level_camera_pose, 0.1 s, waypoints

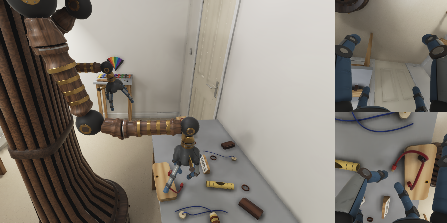R 126 671 653, 3 100 4, -77 0 63, 30, tips 0 -25 179, 146 0 158, 0 25 179, -144 0 159. L -343 568 1290, 19 94 29, -94 8 34, 195, tips 0 110 179, 110 0 179, 0 -110 179, -110 0 179. Base. Camera 757, 3 45 89, 100 -6 0
R531668413503600504423500563030t500500500i500500500m500500500r500500500 L414642572519594529406508534195t500500500i500500500m500500500r500500500 B500500500

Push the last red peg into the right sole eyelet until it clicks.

R531669413503600504421500561029m500499500r497500498 L414642572519594529407508534195
